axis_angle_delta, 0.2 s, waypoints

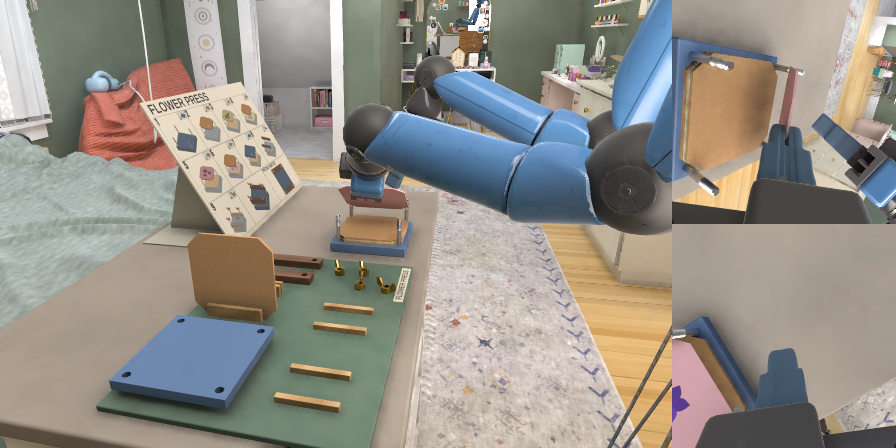R 530 -387 83, 34 -12 -93, -35 -94 0, 0. L 551 -223 115, 17 -79 -58, 1 -59 81, 1. Base. Camera 393 585 362, 24 -90 -36, -97 -25 -2

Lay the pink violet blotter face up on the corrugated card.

right position: 0.0 0.0 0.0; gripper: 0.0
left position: 0.0 -0.2 -1.2; rotation: 0.28 -0.67 0.68 0.1; gripper: 0.0
base: 0.0 0.0 0.0
